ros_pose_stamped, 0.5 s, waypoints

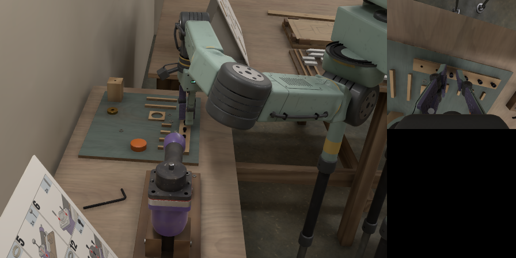R 508 -247 46, 0 0 -100, 12 99 0, 21. Camera 898 758 666, -32 -79 -52, -94 34 6
pose: {position: {x: 0.5081, y: -0.2467, z: 0.0461}, orientation: {x: 0.061, y: 0.998, z: 0.001, w: 0.001}}
gripper: {position: 0.0207}

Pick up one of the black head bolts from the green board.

pose: {position: {x: 0.5079, y: -0.2465, z: 0.0407}, orientation: {x: 0.061, y: 0.998, z: 0.001, w: 0.001}}
gripper: {position: 0.0000}
